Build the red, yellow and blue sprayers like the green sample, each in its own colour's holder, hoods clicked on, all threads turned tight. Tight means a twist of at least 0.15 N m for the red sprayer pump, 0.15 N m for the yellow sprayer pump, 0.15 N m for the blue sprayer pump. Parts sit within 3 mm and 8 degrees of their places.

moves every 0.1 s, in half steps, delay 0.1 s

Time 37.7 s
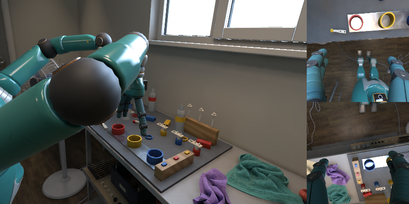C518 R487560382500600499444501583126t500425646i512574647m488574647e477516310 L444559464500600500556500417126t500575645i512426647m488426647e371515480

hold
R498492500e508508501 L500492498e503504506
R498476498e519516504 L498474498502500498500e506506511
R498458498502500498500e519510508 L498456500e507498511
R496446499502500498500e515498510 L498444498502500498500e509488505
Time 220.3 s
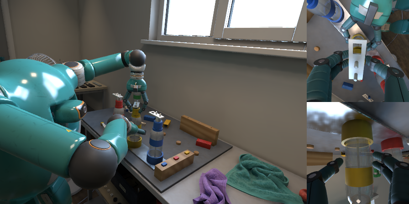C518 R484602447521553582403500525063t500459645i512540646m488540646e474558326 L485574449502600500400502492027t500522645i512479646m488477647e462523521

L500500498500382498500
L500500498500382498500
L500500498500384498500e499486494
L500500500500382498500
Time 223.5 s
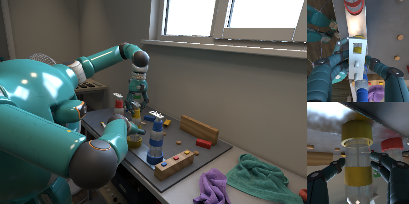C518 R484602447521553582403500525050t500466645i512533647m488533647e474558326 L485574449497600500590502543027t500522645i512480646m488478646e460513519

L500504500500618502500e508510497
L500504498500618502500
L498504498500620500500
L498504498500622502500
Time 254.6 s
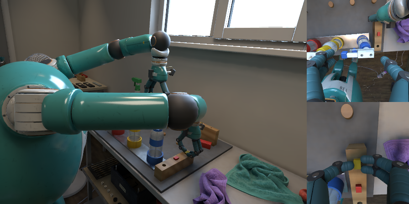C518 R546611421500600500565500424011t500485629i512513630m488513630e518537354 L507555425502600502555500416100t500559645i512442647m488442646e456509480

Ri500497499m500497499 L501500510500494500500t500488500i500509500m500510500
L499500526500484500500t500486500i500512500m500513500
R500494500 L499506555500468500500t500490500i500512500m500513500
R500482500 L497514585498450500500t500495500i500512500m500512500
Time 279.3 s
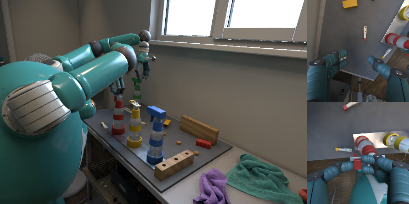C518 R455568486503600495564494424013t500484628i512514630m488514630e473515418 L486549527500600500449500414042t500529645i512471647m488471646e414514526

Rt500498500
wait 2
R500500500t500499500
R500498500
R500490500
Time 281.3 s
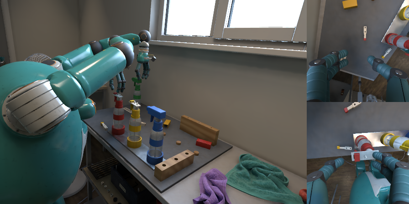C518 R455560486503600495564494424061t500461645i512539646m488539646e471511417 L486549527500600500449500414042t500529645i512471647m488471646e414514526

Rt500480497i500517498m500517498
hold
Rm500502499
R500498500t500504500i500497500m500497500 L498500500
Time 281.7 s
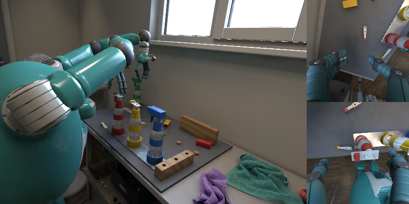C518 R455560486503600495564494424126t500426646i512573647m488573647e471511417 L486549527500600500449500414042t500529645i512471647m488471646e414514526

R494496503500488500500t500512500i500489500m500489500 L485498506
R484492504500472500500t500513500m500489500 L463496513500498500500
R471488506500448498500t500510499i500490499m500490499 L431494525500496500500
R459484509499426496500t500507499i500491499m500490499 L405492532498494500500
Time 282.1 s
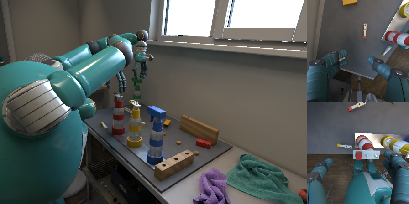C518 R453558487504600495575494434108t500438646i512563647m488562647e470511418 L480549529500600501450500413042t500529645i512471647m488471646e410514527

R453488510499414496500t500505500i500490500m500489500 L401498533498494500500
R451498510499410496500t500505500i500489500m500488500 L415504529
R455510510499408496500t500506500i500488500m500488500 L448508519500496502500
R455524510500410498500t500507500i500489500m500488500 L477510507
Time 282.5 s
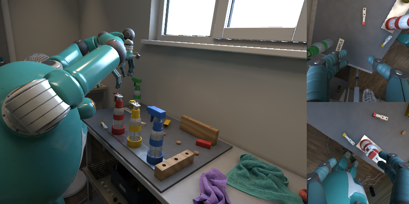C518 R442557489510600500599490494088t500444646i512551647m488550647e464510420 L461548535500600500453500412042t500529645i512471647m488471646e391514532

R463550509502424498500t500508500i500489500m500488500 L492508503
R471574508502440498500t500508500i500488500m500488500
R480596505500464500500t500508500i500488500m500488500
R490610501500482500500t500509500i500488500m500488500
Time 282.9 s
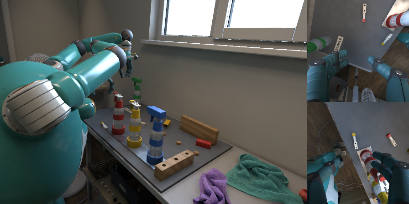C518 R435570491510599505589488544066t500453646i512537647m488536647e464515422 L459550536499600500454500411042t500529645i512471647m488471646e388515532

R496614501500490500500t500509500i500488500m500488500
R500610498500494500500t500512500i500489500m500495500
R507596491500496500500t500512500i500494500m500495500
R514576486500496500500t500512500i500496500m500496500
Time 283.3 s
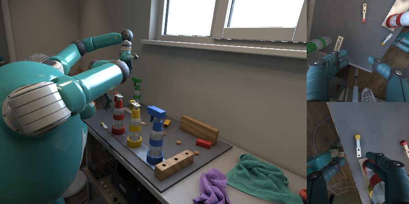C518 R434594491510599506585488551042t500465646i512524647m488525647e466528424 L459550536499600500454500411042t500530645i512471647m488471646e388515532

R523556489t500502500m500498500
R524538495t500503499i500495499m500495499
R516526500t500504500i500499500m500499500
R510516501
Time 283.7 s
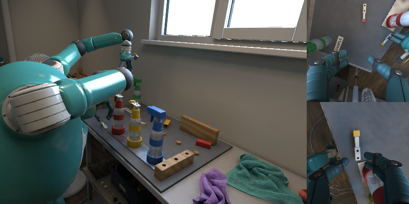C518 R438606489510599506584488552031t500472645i512520647m488521646e471534423 L459550536499600500454500411042t500529645i512471647m488471646e388515532

R504508501t500504500
Ri500499500m500499500
Rt500502500i500501500m500501500
hold
Rt500503500i500499500m500499500
R500504500t500503499i500496499m500496499
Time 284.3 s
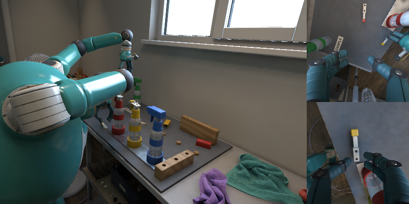C518 R439607489510599506585488552026t500478645i512521647m488521647e471536423 L459550536499600500454500411042t500529645i512471647m488471646e388515532

R500512500t500502500i500498500m500498500
R502526500t500505499i500496499m500496499
R502538500500498500500t500500501i500501500m500501500
R500540500i500501500m500501500
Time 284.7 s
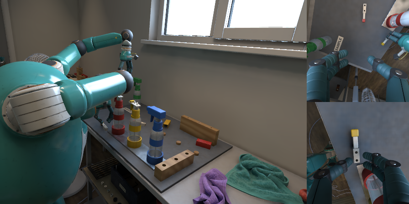C518 R439610489510599506585488552020t500481645i512518646m488518646e471537423 L459550536499600500454500411042t500529645i512471647m488471646e388515532

R500536500
R500524500t500499500
R500514500t500505500i500496501m500497501
Ri500496500m500496500
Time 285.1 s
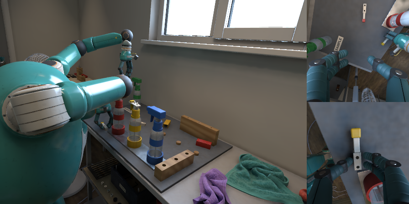C518 R439618489510599506584488553021t500480646i512519646m488519646e470541423 L459550536499600500454500411042t500529645i512471647m488471646e388515532

Rt500505500i500495500m500495500
R502504502t500506500i500494500m500495500
Rt500506500m500495500
Rt500502499i500499500m500499500
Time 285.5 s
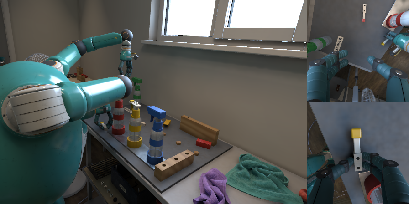C518 R439618489510599506584489553014t500483646i512515647m488515647e470542423 L459550536499600500454500411042t500529645i512471647m488471646e388515532

Rt500507497i500496498m500496498
Rt500513494i500491496m500492496
Rt500517492i500488494m500489495
Ri500489495
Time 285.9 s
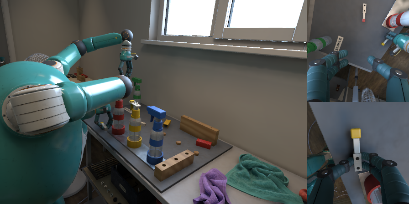C518 R439618489510599506584489553012t500484646i512513647m488513646e470542423 L459550536499600500454500411042t500529645i512471647m488471646e388515532

Rt500516493
hold
Ri500489496
R502500502
R500492502
R497482504
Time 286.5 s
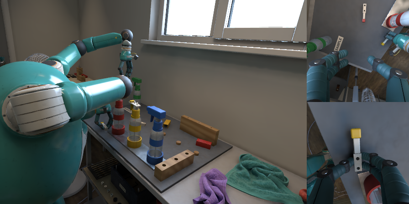C518 R439618489510599506584488553010t500485645i512513646m488513646e470542423 L459550536499600500454500411042t500530645i512471647m488471646e388515532

R489466511
R482452518 L502502498t500496500i500505500m500504500
R488432516 L509514493m500505500
R495410507 L518532486t500496500i500506500e506498499
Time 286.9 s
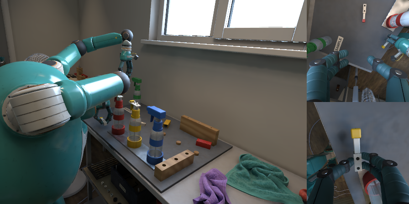C518 R437611491510599506584488553010t500485645i512513646m488513646e467538425 L459550536499600500454500411040t500529645i512472647m488472646e388515532

R502392500 L533556474t500496500i500505500m500505500e518508502
R505382495 L547576462502500498500i500503499m500502499e529518504
R507380495 L555592457t500486496i500511497m500511497
R507382493 L557596456502498498500t500497499i500504499m500503499
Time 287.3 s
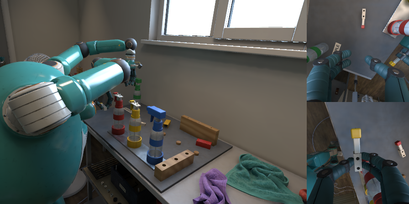C518 R437585492510599506584488553010t500485645i512513646m488513646e468526423 L467564529500600501454501411028t500523645i512479646m488478646e392517532

R512384486 L557598454t500489496i500510497m500509498
R521392477500498500500 L557598454t500505502i500496501m500496502
R541418458 L557598454502500498500i500495502m500496502
R561446440500498500500 L557596456t500507503
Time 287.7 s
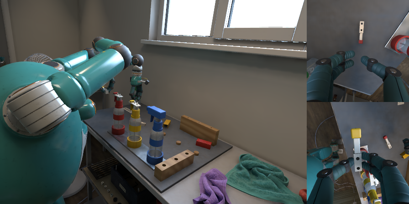C518 R441561488510599507584488554010t500485645i512513646m488513646e469513419 L480586519500600501455501411017t500517643i512484645m488483645e404524533

R577470424500496500500 L551590459502498498500
R582484415 L542578466e548532484
R585490412498498500500 L525558479
R583492413498496500500 L513532490
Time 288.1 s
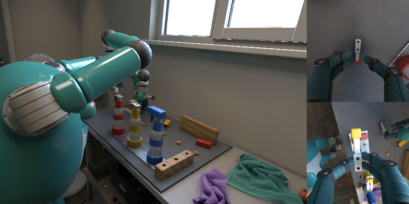C518 R458554470510599508582487555010t500485645i512513646m488513646e487509405 L490604511501600502456503410026t500522645i512479647m488479647e417533530

R583498413498496500500 L502518498
R582498415498496500500
R575502424
R562508435498498500500e539510424 L500500500
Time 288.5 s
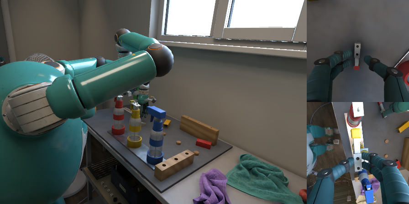C518 R476554451510599507581488558010t500485645i512513646m488513646e503510385 L491608510501600503456503410026t500522645i512479647m488479647e419535529

R539512461500498500500
R518512484
R505506495
hold
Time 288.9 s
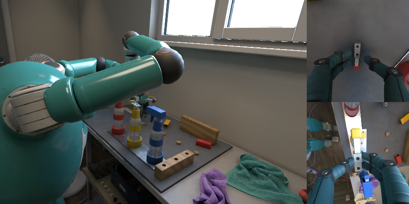C518 R483556444509599508580488558010t500485645i512513646m488513646e509512374 L491608510501600503456503410026t500522645i512479647m488479647e419535529

R500502500
hold
R500500502
R499500508
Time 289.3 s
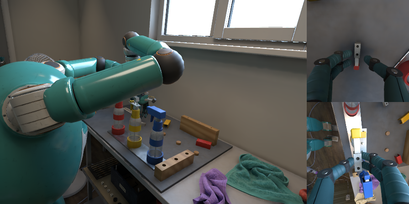C518 R483556444509599507580488558010t500485645i512513646m488513646e509513374 L491608510501600503456503410026t500522645i512479647m488479647e419535529

R500504516498500500500
R501508526
R502510532498502498500
R501510524
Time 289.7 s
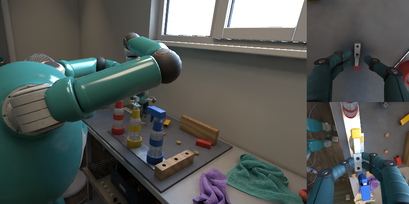C518 R484558448509599506580489558010t500485645i512513646m488513646e508513377 L491608510501600503456503410026t500522645i512479647m488479647e419535529

R500508514
hold
hold
hold
R500502500
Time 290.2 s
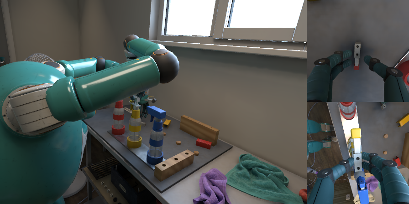C518 R484559451510599506581488558010t500485645i512513646m488513646e507514380 L491608510501600503456503410026t500522645i512479647m488479647e419535529

R502504500500500502500
R502506500498500502500
R500508500
R498510500
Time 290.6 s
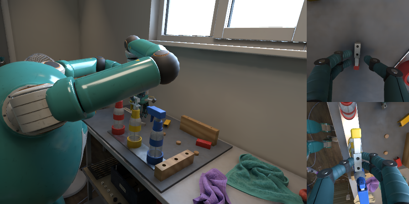C518 R484560451509599505581490558010t500485645i512513646m488513646e507514380 L491608510501600503456503410026t500522645i512479647m488479647e419535529

R500512500
R500512500
R500510500
R500510502
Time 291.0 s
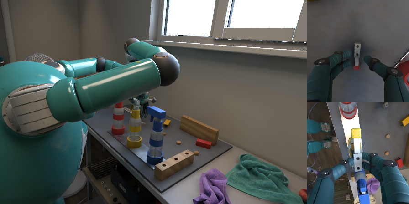C518 R484562451509599505581490558010t500485645i512513646m488513646e508516380 L491608510501600503456503410026t500522645i512479647m488479647e419535529

R500510502
R500506500
R500500500t500514494i500488495m500489496
hold
hold
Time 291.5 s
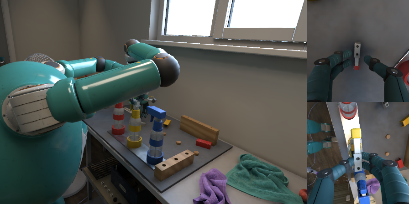C518 R484563451509599505581490558010t500485645i512513646m488513646e508516381 L491608510501600503456503410026t500522645i512479647m488479647e419535529

hold
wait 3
Rt500508497i500493498m500494498 L502504502t500498499i500502499m500501499
Rt500501500i500499500m500499500 L502512502t500494498i500505498m500505499
Rt500499500i500501500m500501500 L502526504t500497499i500503499m500502499
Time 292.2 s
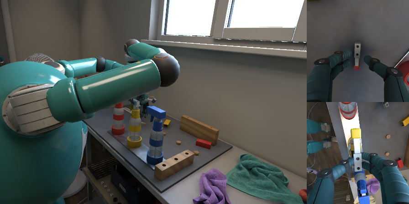C518 R484563451509599505581490558011t500485645i512513646m488513646e508516381 L491608510501600503456503410025t500521645i512480647m488479646e419535529

Rt500498500i500503500m500503500 L502536504502500500500t500494498i500505499m500505499
R500500500t500497500i500504500m500504500 L502540502t500502501i500498501m500499501
R500498500t500495500i500506500m500505500 L500536500
R500488500 L500526500t500504502i500497501
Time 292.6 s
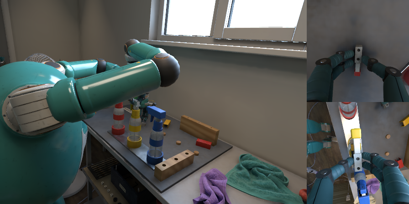C518 R484563451509599505581490558016t500483646i512516647m488516646e508516381 L492615511501600503456503410016t500516644i512484646m488483646e420539529

R500480500m500503500 L500516500t500498501i500503500m500503500
R500470500 Lt500496500i500504500m500505500
R500466498t500499500 Lt500495500i500504500
R500474498 Lt500495500i500504500m500505500
